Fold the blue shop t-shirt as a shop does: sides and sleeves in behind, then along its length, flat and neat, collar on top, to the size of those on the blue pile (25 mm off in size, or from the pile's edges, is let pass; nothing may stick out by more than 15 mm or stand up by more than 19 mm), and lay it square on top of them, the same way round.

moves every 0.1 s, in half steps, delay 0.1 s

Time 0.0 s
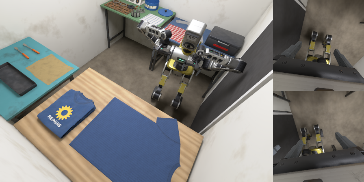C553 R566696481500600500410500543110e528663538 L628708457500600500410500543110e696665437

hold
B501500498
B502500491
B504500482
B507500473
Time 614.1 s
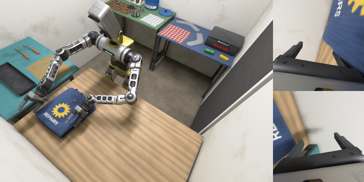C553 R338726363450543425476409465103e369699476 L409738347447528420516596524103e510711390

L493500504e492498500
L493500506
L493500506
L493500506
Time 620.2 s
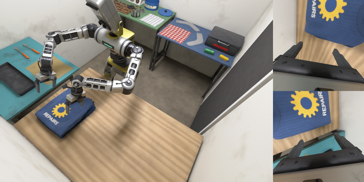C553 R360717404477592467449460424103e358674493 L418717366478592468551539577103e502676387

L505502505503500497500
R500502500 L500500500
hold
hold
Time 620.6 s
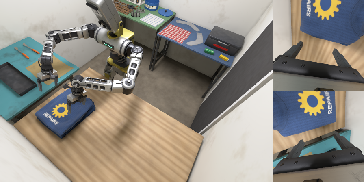C553 R362718407481594471448465422103e357673494 L420718368481594472552534578103e502675387

hold
R491500480491500506500 L487500483491500506500
R482500459481500513500 L476500463481500513500
R478502452477500516500 L470502456477500516500
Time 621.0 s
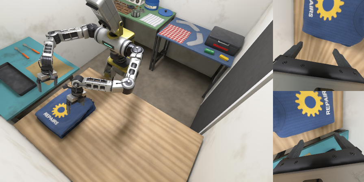C553 R360718404478592467449460424103e357673493 L418718366478592467551539576103e502676387

R478500452477500516500 L471500458477500516500
R480500451477500516500 L471500458477500516500
R480500451477498516500 L471500458478500518500
R478500452477498516500 L471500458478500518500
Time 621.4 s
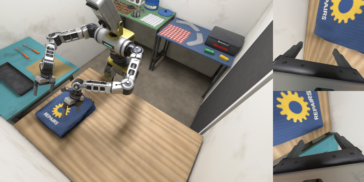C553 R356718394468581452454442433103e359676491 L412718356468582452546557568103e502677388

R478500452478500518500 L472500455477500516500
R478500452477500516500 L471502458477500516500
R478500454477500516500e510510481 L473502459477500516500
R483506465479500516500 L477506467479500516500
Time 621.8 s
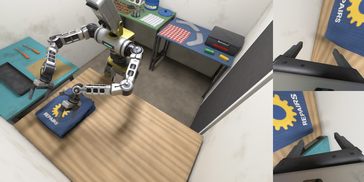C553 R351718383459568439462427444103e360679488 L406718346459568439538573557103e500681388

R491510473481500513500 L483510473481500515500
R495514479481500513500 L484512477481500513500
R493514479481500513500 L486514477481500513500
R493514481481500513500 L484514477481500515500
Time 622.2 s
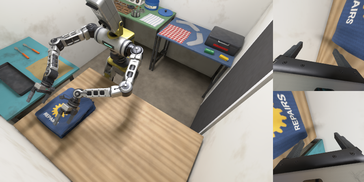C553 R350720377453553429470415456103e362683486 L402720340453554430530584544103e500685389

R493512481481500513500 L486514477481500515500
R495512479481500515500 L486512479481500513500
R495514479481500515500 L484512477481500513500
R495514479481500513500 L484514477481500513500e483522513
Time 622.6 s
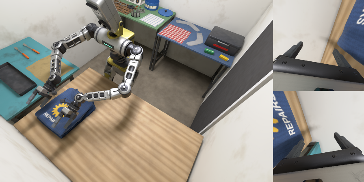C553 R348724372448535422480406470103e365692485 L399723334448536422520593530103e497693392

R493514481483500513500 L486514479483500513500
R497514488490500509500 L491514488488500509500
R501516496495500503500 L495518497
R500516500 L497516503
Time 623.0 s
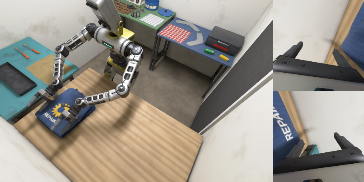C553 R347726369446526420486403479103e368697483 L397727331446525420514597521103e495696394

R500516500498500500500 L497516503498500500500
R500512498 L496512501
R501510498 L496508501
R502508500 L495508503
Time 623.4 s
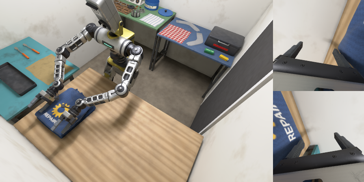C553 R348730369446524419486403480103e370699483 L396730332446524419514597520103e493698395

R500508500 L495510505
R500508500 L497508503
R502508500 L497508503
R502508500 L495508503
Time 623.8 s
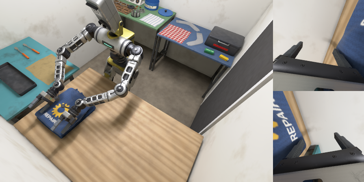C553 R348731369446524419486403480103e370700483 L395731332446524419514597520103e492699396

R500508498 L495508505
R501508498 L495508503
R502508500 L497508503
R502510500 L497508503
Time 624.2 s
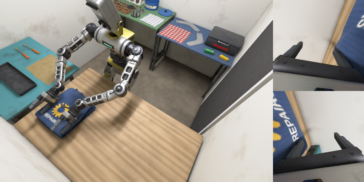C553 R348733368446524419486403480103e371701482 L394733333446524419514597520103e490700397

R500510500 L497508503
R502508500 L495508503
R502506500 L495508503
R500504500 L497506503
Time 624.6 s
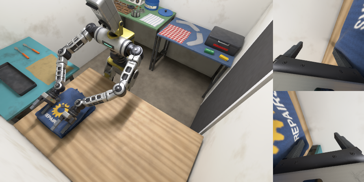C553 R348735368446525419486403480103e372702482 L393735334446524419514597520103e489701398

hold
R500494500 L500494500
R500486498 L500486500
R500482498 L500482500
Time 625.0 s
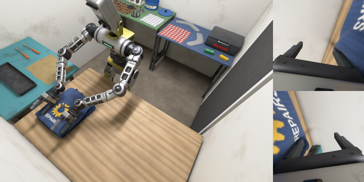C553 R348734368446524419486403480103e372702482 L393734334446525419514597520103e489701398

R500482500502500500500 L498482499502500500500
R498482500 L498482499
R500482500 L498482500
R500482498e492482500 L500484500
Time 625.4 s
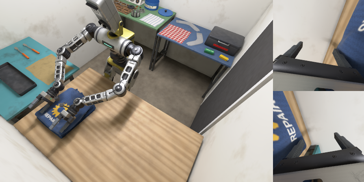C553 R348730368446525419486403479103e370700482 L392730334446525420514597521103e490699397

R498482500501500498500e491482498 L500482500501500498500
R495488505507500494500 L505486503507500494500
R495490512513500493500 L509490510511500493500
R495492514514500490500 L511492512514500490500
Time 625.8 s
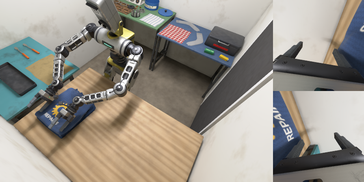C553 R348727369447529420483404476103e369696483 L393727335447530421516596524103e491697395

R497492513514500490500 L513492511514500490500
R493494514514500490500 L513492511514500490500
R495494514514500490500 L512494514514500490500
R493494514514500490500 L511492512514500488500
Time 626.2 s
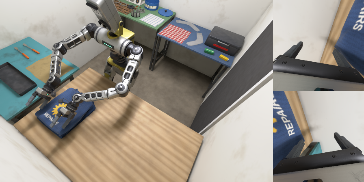C553 R346726372450542424477409465103e366691484 L396726338449541424523591535103e493693393

R495494514514500490500 L511494512514500490500
R498494509509500494500 L508496506509500494500
hold
hold
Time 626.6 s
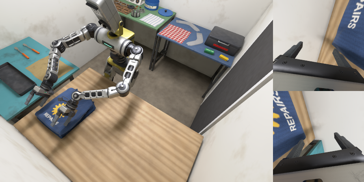C553 R346725374452550428472413458103e364687485 L397724340452550428528587542103e495690392

hold
R519500526500500500497 L517500527500500500497e523498492
R538502552 L532502556e540500488
R545502565 L542500568e545506489
R545502563500502500494 L539502566e539508492
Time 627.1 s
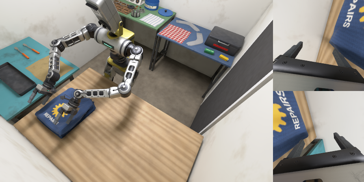C553 R349725380452550428473413458100e361687490 L401725345452550428528587541103e499690390

R545504563 L541506566e536510495
R545504563500500498496 L541504566500500500490e532508496
R545504565 L541502566e528506497
R547506563500502500493 L539504566500500500493
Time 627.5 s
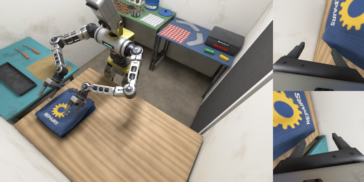C553 R359725394452550428472413459090e357689499 L409725360452550428528587541090e507691389

R546508561 L539508565
R546514559498500500493e497508528 L540512562499500502493
R545514557 L538514563
R547514556498500500493 L538514563498500500493
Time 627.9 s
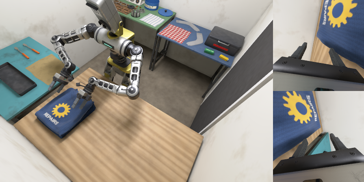C553 R370727409452549428472413460076e355691508 L419727376451549428527587541076e513695390

R547516556 L538514561
R547516556499500502493 L538514561498498500493
R545514557 L538514561e500520508
R545514557498500500493 L538514563499500502493e498520509
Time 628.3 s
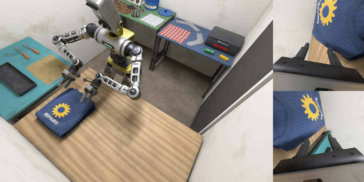C553 R380730422451548427473412461062e356695513 L427730390451548427527588540062e514700392

R545514555 L538514563e497524511
R544516553500502502495 L535516559498500500495e493528514
R535520541499502502500 L528520547e493526514
R526524529499500502495 L519526534498500500495e495524512
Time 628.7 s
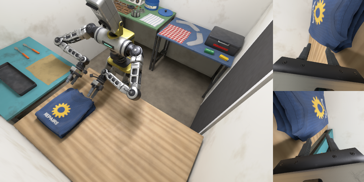C553 R388733433451547427473412461050e357699515 L434733402450547427526588539050e514704393

R522526523499500502500 L515528527e495522514
R522528521496500501495 L515526525497500503495e496522516
R520528522496500501500 L515528525e496522516
R517526520 L513528526499500502500
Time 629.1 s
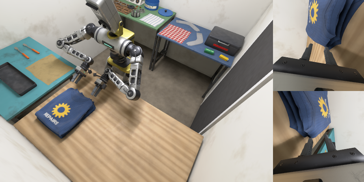C553 R393738439450545426474411463040e359704516 L437738409450545426525589537040e513709396

R514524513499500502500 L508524516498500500500
R506522507 L504522507496500501500
R503522503499500502500e504508499 L503520503
R503522503e504506499 L503520503499500502500
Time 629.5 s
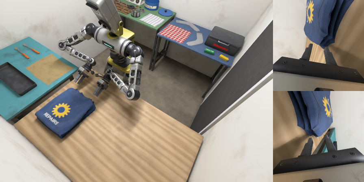C553 R396743442449543425476410465040e361708517 L439744413449543425524591535040e513713399

R503520503496500501500e504508501 L503520503499500502500
R501518504e504508501 L501520504
R500512502 L500512502498500500500
hold
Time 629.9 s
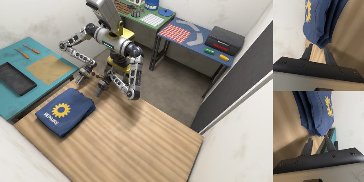C553 R396748443449541424477409467040e362710517 L440748414449541424523591534040e513715400

hold
R497482497500500502507 L499482496500500500507
R496462493500498502514 L496462493500500500513
R494454491 L496454491
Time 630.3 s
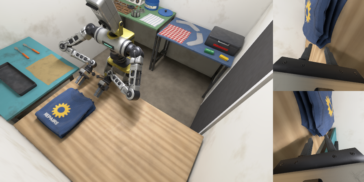C553 R396746443449540424477409466053e361708517 L439746413449540424522592533053e513714399

R494454491500500500506 L496456493501498498507
R494454491 L496456493e489478488
R493456489500500500510 L493456487500500500510
R486464477499500502500 L481464472497500503500
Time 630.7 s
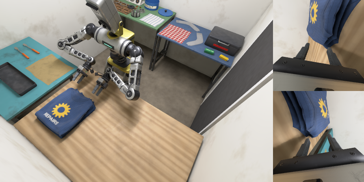C553 R395737441449541424477409466060e359705516 L439737412450541424523591534060e512711397

R478474462495500503510 L469474452495500503510
R474478455495500503500e492480484 L465476443495500503500
R474478455495500503510e491478482 L465476443495500503510
R474476455495500503500 L465476443495500503500
